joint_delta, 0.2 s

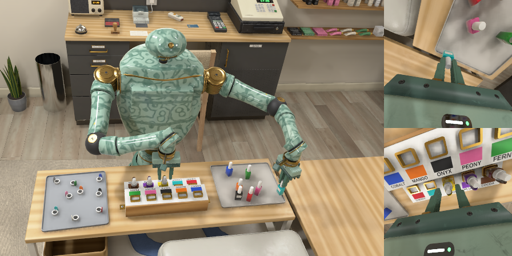R joints 74 12 -69 101 120 -137 -46, 438 10 95, 1 0 -100, -2 -100 0, 34. L joints 70 67 -57 81 117 -117 -26, 503 512 91, 0 1 -100, -97 -24 0, 14. Torso joints 319. Base. Camera 1553 -163 1268, -76 18 -62, 15 98 9

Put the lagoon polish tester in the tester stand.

R565533499522582493524500 L555502495535570412501486 B500500500
